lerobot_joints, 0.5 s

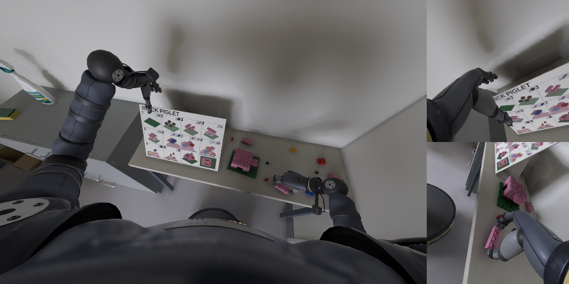R joints -23 28 12 103 65 -69 -72, 323 -319 791, 0 -1 -100, 51 86 0, 59, tips 15 10 125, 24 83 126, 6 84 125, -10 40 63, -21 39 56. L joints 35 42 -17 117 40 -98 31, 535 282 1110, 0 0 -100, -100 0 0, 96, tips 15 12 123, 21 -106 124, 4 -106 125, -13 -107 122, -28 -104 102. Torso joints 812. Base. Camera 118 6 1508, 52 5 -85, 9 -100 0
{"right_j1.pos": -22.6, "right_j2.pos": 27.7, "right_j3.pos": 11.8, "right_j4.pos": 102.6, "right_j5.pos": 64.8, "right_j6.pos": -69.5, "right_j7.pos": -71.8, "right_grip.pos": 61, "right_thumb_x.pos": 15.2, "right_thumb_y.pos": 9.7, "right_thumb_z.pos": 124.6, "right_index_x.pos": 23.6, "right_index_y.pos": 83.5, "right_index_z.pos": 125.7, "right_middle_x.pos": 5.9, "right_middle_y.pos": 83.5, "right_middle_z.pos": 125.3, "right_ring_x.pos": -9.7, "right_ring_y.pos": 39.9, "right_ring_z.pos": 63.0, "right_little_x.pos": -20.9, "right_little_y.pos": 39.3, "right_little_z.pos": 56.4, "left_j1.pos": 35.2, "left_j2.pos": 42.4, "left_j3.pos": -17.3, "left_j4.pos": 117.2, "left_j5.pos": 39.8, "left_j6.pos": -97.6, "left_j7.pos": 30.6, "left_grip.pos": 100, "left_thumb_x.pos": 15.1, "left_thumb_y.pos": 12.0, "left_thumb_z.pos": 123.1, "left_index_x.pos": 21.1, "left_index_y.pos": -105.7, "left_index_z.pos": 124.2, "left_middle_x.pos": 4.0, "left_middle_y.pos": -106.2, "left_middle_z.pos": 125.3, "left_ring_x.pos": -12.5, "left_ring_y.pos": -106.9, "left_ring_z.pos": 121.5, "left_little_x.pos": -28.1, "left_little_y.pos": -104.4, "left_little_z.pos": 102.2, "t1.pos": 811.5, "forward.pos": 0.0, "left.pos": 0.0, "turn_left.pos": 0.0}

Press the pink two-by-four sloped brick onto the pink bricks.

{"right_j1.pos": -12.3, "right_j2.pos": 33.2, "right_j3.pos": 2.9, "right_j4.pos": 106.0, "right_j5.pos": 68.1, "right_j6.pos": -82.1, "right_j7.pos": -74.3, "right_grip.pos": 46, "right_thumb_x.pos": 16.1, "right_thumb_y.pos": 27.4, "right_thumb_z.pos": 122.5, "right_index_x.pos": 22.6, "right_index_y.pos": 72.4, "right_index_z.pos": 124.6, "right_middle_x.pos": 6.2, "right_middle_y.pos": 73.6, "right_middle_z.pos": 123.2, "right_ring_x.pos": -9.6, "right_ring_y.pos": 40.3, "right_ring_z.pos": 57.7, "right_little_x.pos": -20.9, "right_little_y.pos": 40.4, "right_little_z.pos": 52.5, "left_j1.pos": 35.3, "left_j2.pos": 42.4, "left_j3.pos": -17.3, "left_j4.pos": 117.1, "left_j5.pos": 39.9, "left_j6.pos": -97.6, "left_j7.pos": 30.5, "left_grip.pos": 100, "left_thumb_x.pos": 15.1, "left_thumb_y.pos": 12.0, "left_thumb_z.pos": 123.1, "left_index_x.pos": 21.1, "left_index_y.pos": -105.7, "left_index_z.pos": 124.2, "left_middle_x.pos": 4.0, "left_middle_y.pos": -106.2, "left_middle_z.pos": 125.3, "left_ring_x.pos": -12.5, "left_ring_y.pos": -106.9, "left_ring_z.pos": 121.5, "left_little_x.pos": -28.1, "left_little_y.pos": -104.4, "left_little_z.pos": 102.2, "t1.pos": 811.2, "forward.pos": 0.1, "left.pos": 0.0, "turn_left.pos": 0.0}
